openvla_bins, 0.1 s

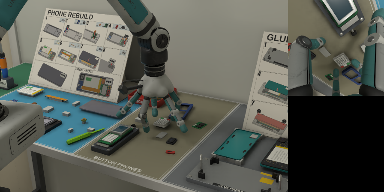R 37 72 1395, 4 92 39, 54 -35 77, 91, tips 0 -54 147, 109 -35 133, 32 43 146, -31 44 146, -113 -37 129. Base. Camera 644, -4 -92 -39

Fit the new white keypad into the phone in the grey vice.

128 131 129 128 128 128 147 128 128 128 128 128 128 128 128 128 128 128 128 128 128 128 128 128 128
